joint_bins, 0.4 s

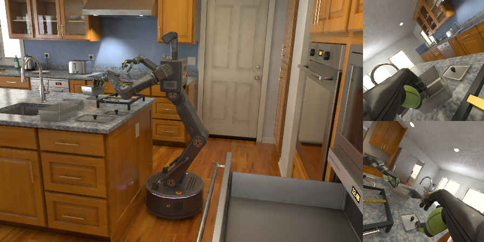R joints 53 53 -15 73 112 -75 -41, 563 -336 1171, 25 55 -80, 57 58 58, 35, tips 15 22 125, 24 71 126, 6 72 125, -10 40 66, -22 39 60. L joints 58 34 -52 95 41 -46 26, 638 80 1066, 43 -26 -87, -76 41 -50, 0, tips 15 -42 123, 20 -54 126, 3 -54 125, -12 -57 121, -27 -48 109. Torso joints 471. Base. Camera -519 2397 1487, 19 -95 -27, -98 -20 2

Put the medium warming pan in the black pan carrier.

128 128 128 128 128 128 128 93 128 128 128 128 128 128 128 128 128 128 128 128 128 128 128 144 142 111 125 223 154 48 0 128 129 129 128 128 128 128 128 128 128 128 128 128 128 128 128 128 128 128
